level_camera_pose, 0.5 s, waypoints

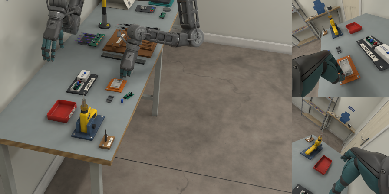R -344 831 1492, 0 100 0, -22 0 -98, 96, tips 15 -12 123, 21 106 124, 4 106 125, -13 107 122. L -71 1025 1634, -18 96 21, 13 -19 97, 0, tips 15 -35 125, 17 -51 125, 6 -44 64, -10 -42 58. Base. Camera 1869, 2 57 82, 100 -4 0
R414708623500600500478500402096t500500500i500500500m500500500r500500500 L482756659482596521513481597000t500500500i500500500m500500500r500500500 B500500500

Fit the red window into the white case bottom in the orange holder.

L480757658482596522513480597000t501489497i501503498
